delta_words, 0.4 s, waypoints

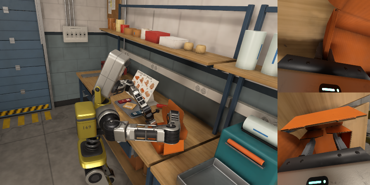R 270 803 1013, 0 100 -1, -92 -1 -39, 60. L 189 860 1229, 40 91 15, 36 0 -93, 9. Base. Camera 890, 3 41 91, 100 -7 0

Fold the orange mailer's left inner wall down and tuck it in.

R down 16 near 2 tipleft 1 open 2 L right 1 up 3 away 1 tipleft 1 close 9 B500500500
